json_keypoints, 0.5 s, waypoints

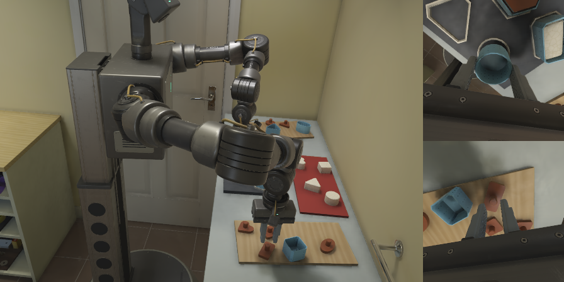R 446 -359 926, 0 0 -100, -100 -1 0, 24. L 392 24 937, 0 0 -100, 48 -88 0, 57. Base. Camera 233 -1112 1647, 4 88 -48, 100 -2 5
{"right": {"points": [445.7, -358.7, 1045.9, 468.0, -358.7, 925.9, 423.7, -359.2, 925.8]}, "left": {"points": [392.4, 24.3, 1056.8, 410.3, -9.5, 936.7, 373.6, 57.9, 936.8]}, "base": [0.0, 0.0, 0.000]}

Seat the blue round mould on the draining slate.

{"right": {"points": [446.9, -358.0, 1015.9, 468.9, -358.6, 895.9, 424.5, -359.2, 895.9]}, "left": {"points": [393.2, 24.3, 1031.7, 410.8, -8.7, 911.7, 375.0, 57.0, 911.7]}}
